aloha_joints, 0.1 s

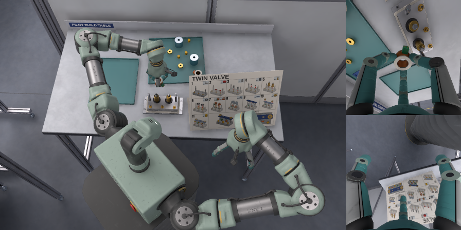R joints 105 37 -77 127 -110 124 139, 355 -140 289, 0 0 -100, 0 100 0, 142, tips 0 -82 147, 71 41 147, -71 41 147. L joints 118 72 -125 121 -115 95 -111, 383 381 143, 0 0 -100, -62 -79 0, 32, tips 0 23 146, 21 -13 146, -21 -12 146. Torso joints 436. Base. Camera -85 -329 1436, 28 36 -89, 77 -64 -2
[2.068, 1.256, -2.176, 2.111, -2.007, 1.657, -1.931, 0.22, 0.000, 0.023, 0.146, 0.021, -0.013, 0.146, -0.021, -0.012, 0.146, 1.833, 0.650, -1.346, 2.209, -1.928, 2.170, 2.431, 1.00, 0.000, -0.082, 0.147, 0.071, 0.041, 0.147, -0.071, 0.041, 0.147, 0.436, 0.000, 0.000, 0.000]

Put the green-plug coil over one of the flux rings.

[2.099, 1.270, -2.174, 2.202, -2.016, 1.688, -2.359, 0.12, 0.000, 0.009, 0.140, 0.004, -0.004, 0.137, -0.004, -0.002, 0.137, 1.832, 0.650, -1.346, 2.210, -1.929, 2.169, 2.432, 1.00, 0.000, -0.082, 0.147, 0.071, 0.041, 0.147, -0.071, 0.041, 0.147, 0.437, 0.000, 0.000, 0.000]
